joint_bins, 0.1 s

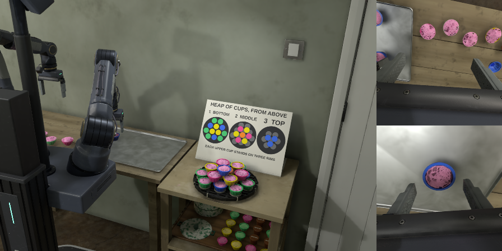R joints -31 61 -15 83 -13 36 20, 546 3 814, 17 4 -98, -21 98 0, 78. L joints -4 10 0 102 -21 70 12, 410 252 1031, 0 0 -100, 0 100 0, 110. Torso joints 495. Base. Camera -1058 -902 1644, 87 27 -41, 30 -95 2

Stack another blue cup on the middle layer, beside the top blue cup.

129 131 128 128 128 125 128 181 128 128 128 128 128 128 128 255 128 128 128 128
